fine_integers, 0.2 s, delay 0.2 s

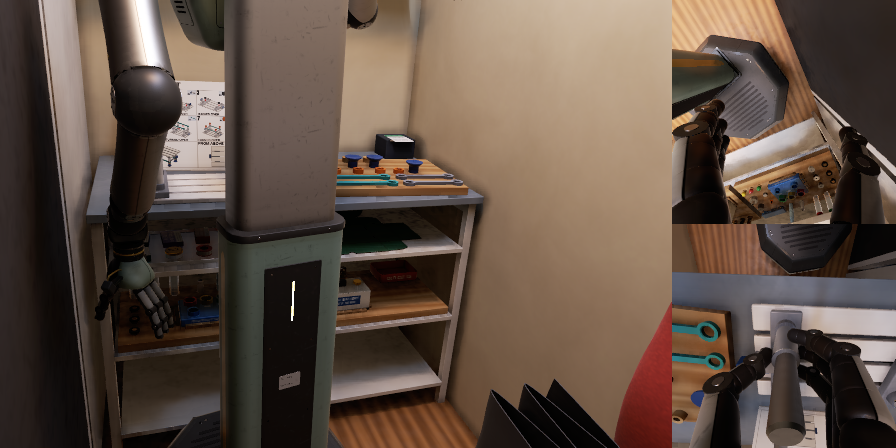R 402 -160 918, 0 -1 -100, 7 100 -1, 26, tips 0 -21 144, 23 13 145, 0 23 147, -23 13 145. L 75 251 671, 0 2 -100, 66 75 1, 126, tips 0 76 145, 23 -74 147, 0 -74 147, -23 -74 147. Base. Camera -1014 407 1301, 81 -47 -35, -48 -87 6
40243,-15966,91845,1133,31359,-214,2579,0,-2059,14433,2303,1288,14466,0,2290,14719,-2303,1339,14474,7490,25135,67095,-11112,-29264,-308,12610,0,7572,14487,2303,-7405,14655,0,-7405,14655,-2303,-7405,14655,0,0,0

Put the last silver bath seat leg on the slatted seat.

39950,-15858,91869,15219,27445,-116,1077,0,-1339,14187,2303,1304,14509,0,914,14247,-2303,1392,14487,7472,25133,67089,-11113,-29266,-309,12610,0,7576,14485,2303,-7410,14652,0,-7410,14652,-2303,-7410,14652,6,1,-4
